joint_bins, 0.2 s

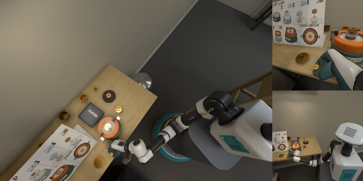R joints 21 0 91 -30 -64 92, 603 -304 875, 64 17 -75, 25 -97 0, 7, tips 15 31 125, 15 63 126, 6 43 75, -10 40 66, -22 39 60. Torso joints 326. Base. Camera 438 -299 1792, -23 -27 -94, -80 60 2

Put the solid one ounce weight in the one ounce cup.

128 128 128 128 128 128 0 129 132 127 129 125 127 128 128 126 128 128 125 127 128 127 128 128 128 128
